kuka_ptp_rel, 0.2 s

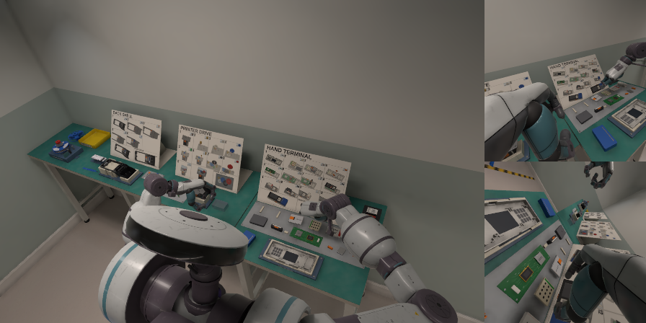R joints 78 41 -66 101 68 -49 -47, 759 -46 82, 47 0 -88, 0 100 0, 37, tips 22 19 153, 21 97 155, 8 54 93. L joints 24 37 25 125 72 -87 8, 555 366 210, 4 -42 -90, -96 23 -15, 14, tips 24 -34 133, 26 -82 135, 9 -54 93. Torso joints 475. Base. Camera -170 -356 1259, 63 44 -64, 47 -87 -13

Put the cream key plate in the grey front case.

L: PTP_REL {A1 -1.44, A2 -0.37, A3 0.07, A4 -0.35, A5 -0.39, A6 0.93, A7 -2.47}
L: GRIP(13.8)
